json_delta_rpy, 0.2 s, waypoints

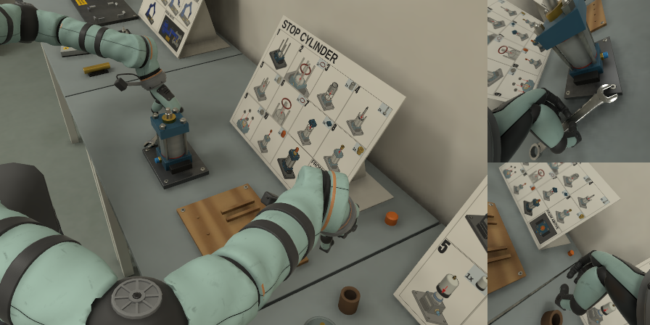R 584 -343 108, 0 0 -100, 94 34 0, 6, tips 15 26 91, 15 53 92, 6 36 62. L 488 219 17, -17 10 -98, -65 74 19, 3, tips 14 -26 91, 16 -46 91, 6 -38 53. Camera 221 -711 687, 36 68 -64, 88 -47 0

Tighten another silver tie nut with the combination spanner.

{"right": {"thumb": {"thumb_x": -0.1, "thumb_y": -0.8, "thumb_z": -0.1}, "middle": {"middle_x": 0.0, "middle_y": 0.0, "middle_z": 0.1}}, "left": {"position": {"x": 5.4, "y": 3.5, "z": 13.2}, "grip": 0.00, "thumb": {"thumb_x": 0.4, "thumb_y": -6.2, "thumb_z": -3.0}, "index": {"index_x": 1.0, "index_y": 2.9, "index_z": -0.9}, "middle": {"middle_x": 0.0, "middle_y": -0.1, "middle_z": 0.8}}}
